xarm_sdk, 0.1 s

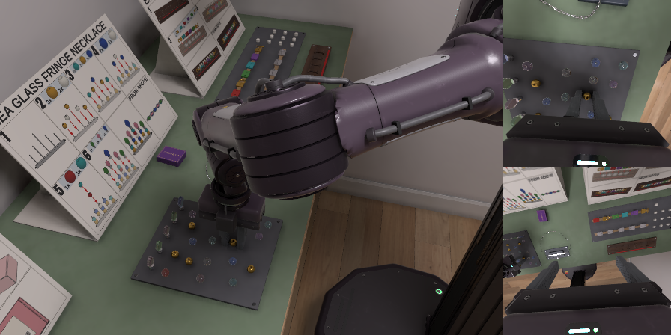R 539 -165 360, 0 0 -100, 0 -100 0, 110. L 427 251 13, 0 0 -100, -100 -9 0, 21. Camera 206 757 724, 25 -68 -68, -94 -35 1
right.set_servo_cartesian([539.3, -164.7, 360.5, 179.9, 0.1, 0.0])
right.set_gripper_position(850)
left.set_servo_cartesian([427.0, 251.1, 13.0, 179.8, 0.2, -85.0])
left.set_gripper_position(159)

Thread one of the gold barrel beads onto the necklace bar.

right.set_servo_cartesian([539.3, -164.6, 360.6, 180.0, 0.1, -0.1])
left.set_servo_cartesian([426.8, 251.0, 13.2, 179.8, 0.2, -85.0])
left.set_gripper_position(0)
